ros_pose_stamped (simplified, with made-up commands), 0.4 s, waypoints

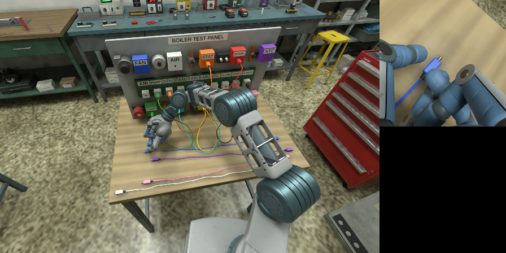R 436 432 41, -41 52 -75, 90 35 -25, 6, tips 0 -39 157, -23 0 98, 0 -14 135, -2 0 151. Base. Head 9 50. Camera 17 175 697, 64 10 -76, 15 -99 0
pose: {position: {x: 0.4357, y: 0.4322, z: 0.0411}, orientation: {x: -0.565, y: -0.747, z: -0.088, w: 0.340}}
gripper: {position: 0.0064}
thumb: {thumb_x: 0.0000, thumb_y: -0.0394, thumb_z: 0.1574}
index: {index_x: -0.0233, index_y: 0.0000, index_z: 0.0983}
middle: {middle_x: 0.0000, middle_y: -0.0140, middle_z: 0.1352}
ring: {ring_x: -0.0018, ring_y: 0.0000, ring_z: 0.1512}
base: {forward: 0.0000, left: 0.0000, turn_left: 0.000}
head: {pan: 0.155, tilt: 0.864}

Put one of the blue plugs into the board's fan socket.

pose: {position: {x: 0.4352, y: 0.4325, z: 0.0103}, orientation: {x: -0.566, y: -0.746, z: -0.089, w: 0.339}}
gripper: {position: 0.0109}
thumb: {thumb_x: 0.0000, thumb_y: -0.0391, thumb_z: 0.1580}
index: {index_x: -0.0234, index_y: 0.0000, index_z: 0.0983}
middle: {middle_x: 0.0000, middle_y: -0.0105, middle_z: 0.1397}
ring: {ring_x: 0.0026, ring_y: 0.0000, ring_z: 0.1480}
head: {pan: 0.154, tilt: 0.864}
